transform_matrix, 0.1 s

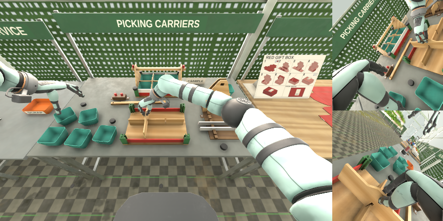R 522 109 113, -5 8 -100, -4 100 8, 2, tips 13 32 105, 17 46 106, 3 46 105. L 442 361 272, -1 0 -100, -94 34 1, 81, tips 13 10 103, 18 -89 104, 3 -90 105. Base. Head 0 42. Camera 136 2 578, 66 0 -75, 0 -100 0
right matrix: -0.998 -0.044 -0.053 0.522 -0.049 0.996 0.080 0.109 0.050 0.083 -0.995 0.113; gripper: 0.002; thumb: 0.013 0.032 0.105; index: 0.017 0.046 0.106; middle: 0.003 0.046 0.105
left matrix: -0.342 -0.940 -0.007 0.442 -0.940 0.342 -0.001 0.361 0.003 0.006 -1.000 0.272; gripper: 0.081; thumb: 0.013 0.010 0.103; index: 0.018 -0.089 0.104; middle: 0.003 -0.090 0.105
base: 0.000 0.000 0.000
head: -0.001 0.734

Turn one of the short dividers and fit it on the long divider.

right matrix: -0.998 -0.044 -0.052 0.521 -0.048 0.996 0.080 0.108 0.048 0.082 -0.995 0.110; gripper: 0.000; thumb: 0.014 0.043 0.100; index: 0.017 0.039 0.104; middle: 0.004 0.042 0.103
left matrix: -0.342 -0.940 -0.007 0.442 -0.940 0.342 0.000 0.361 0.003 0.006 -1.000 0.272
